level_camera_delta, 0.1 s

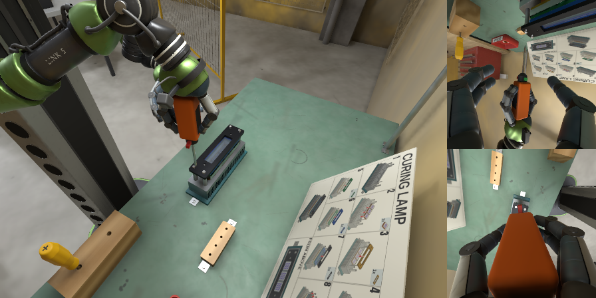R -70 335 370, -1 100 -1, -98 0 22, 36, tips 0 -26 144, 12 27 146, -12 26 146. L -112 377 474, 27 43 -86, 95 0 30, 87, tips 0 53 146, 12 -52 147, -12 -51 146. Base. Camera 622, 0 74 67, 100 -1 0

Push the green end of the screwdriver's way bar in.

R499499501500506499485t500521493i500480494m500480494 L529503537513501503501t500500500i500500500m500500500 B500500500
